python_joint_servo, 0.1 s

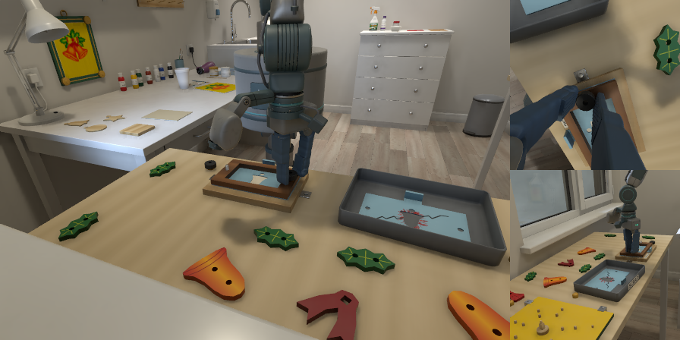R joints -12 56 94 0 30 147, 599 122 45, 0 0 -100, 70 -71 0, 29. Torso joints 252. Base. Camera 1124 205 340, -85 -24 -47, -25 97 -3
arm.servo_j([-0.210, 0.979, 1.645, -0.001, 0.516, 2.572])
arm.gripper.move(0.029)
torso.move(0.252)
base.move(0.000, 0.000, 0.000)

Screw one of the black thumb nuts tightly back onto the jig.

arm.servo_j([-0.210, 0.977, 1.646, -0.002, 0.517, 2.564])
arm.gripper.move(0.039)
